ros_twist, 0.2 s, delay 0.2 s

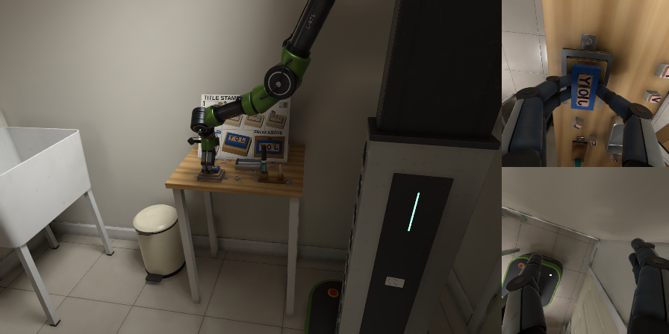R 546 -224 164, 34 0 -94, 47 -87 17, 126, tips 0 -75 146, 12 74 147, -12 74 147. L 182 680 47, -5 2 -100, 99 9 -4, 29, tips 0 22 144, 12 -25 146, -12 -25 146. Base. Camera -856 204 652, 84 25 -48, 26 -96 -3

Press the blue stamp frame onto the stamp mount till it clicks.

right_twist: {linear: {x: 0.000, y: -0.002, z: 0.000}, angular: {x: 0.00, y: 0.00, z: 0.00}}
right_gripper: {position: 0.126}
right_thumb: {thumb_x: 0.000, thumb_y: 0.000, thumb_z: 0.000}
right_index: {index_x: 0.000, index_y: 0.000, index_z: 0.000}
right_middle: {middle_x: 0.000, middle_y: 0.000, middle_z: 0.000}
left_twist: {linear: {x: 0.000, y: 0.003, z: -0.017}, angular: {x: 0.00, y: 0.00, z: 0.00}}
left_gripper: {position: 0.014}
left_thumb: {thumb_x: 0.000, thumb_y: -0.008, thumb_z: -0.007}
left_index: {index_x: 0.000, index_y: 0.007, index_z: -0.005}
left_middle: {middle_x: 0.000, middle_y: 0.010, middle_z: -0.003}
cmd_vel: {linear: {x: 0.000, y: 0.000}, angular: {z: 0.00}}
